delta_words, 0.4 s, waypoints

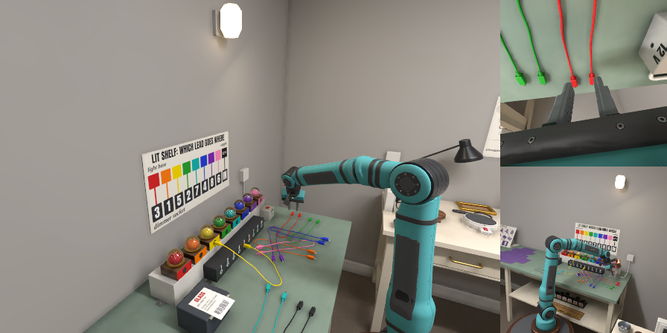R 233 600 1239, 12 90 41, -96 0 29, 30. Camera 681, 0 29 96, 100 -1 0

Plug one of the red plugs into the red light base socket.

R right 43 down 23 away 49 cw 5
